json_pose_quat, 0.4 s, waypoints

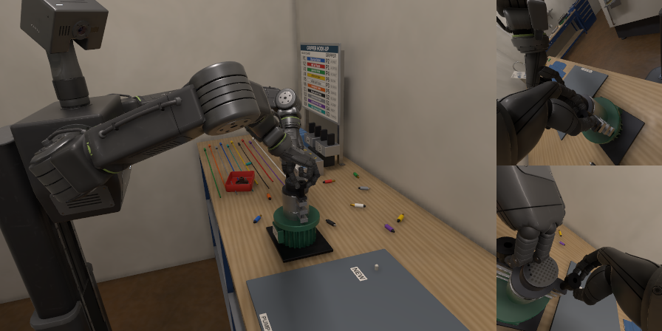R 563 -62 221, 1 0 -100, 98 -20 1, 17, tips 4 25 103, 20 57 105, 5 54 104, -8 34 49, -18 34 45. L 561 48 221, -1 -1 -100, 30 95 -1, 18, tips 25 -23 104, 21 -53 105, 5 -54 105, -9 -35 47, -18 -35 43. Base. Camera 285 -818 604, 17 91 -37, 97 -22 -9
{"right": {"position": [0.563, -0.062, 0.221], "rotation": [0.002, 0.776, 0.631, 0.003], "gripper": 0.017, "thumb": [0.004, 0.025, 0.103], "index": [0.020, 0.057, 0.105], "middle": [0.005, 0.054, 0.104], "ring": [-0.008, 0.034, 0.049], "little": [-0.018, 0.034, 0.045]}, "left": {"position": [0.561, 0.048, 0.221], "rotation": [0.002, -0.151, -0.989, 0.004], "gripper": 0.018, "thumb": [0.025, -0.023, 0.104], "index": [0.021, -0.053, 0.105], "middle": [0.005, -0.054, 0.105], "ring": [-0.009, -0.035, 0.047], "little": [-0.018, -0.035, 0.043]}, "base": [0.000, 0.000, 0.000]}

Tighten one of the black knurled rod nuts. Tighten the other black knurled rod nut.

{"right": {"position": [0.552, -0.075, 0.258], "rotation": [0.001, 0.772, 0.635, 0.001], "gripper": 0.037, "thumb": [0.014, 0.012, 0.104], "index": [0.020, 0.065, 0.105], "middle": [0.005, 0.064, 0.105], "ring": [-0.009, 0.034, 0.054], "little": [-0.018, 0.033, 0.048]}, "left": {"position": [0.554, 0.064, 0.255], "rotation": [0.001, -0.100, -0.995, -0.001], "gripper": 0.025, "thumb": [0.021, -0.018, 0.104], "index": [0.021, -0.058, 0.105], "middle": [0.005, -0.060, 0.105], "ring": [-0.009, -0.035, 0.048]}}
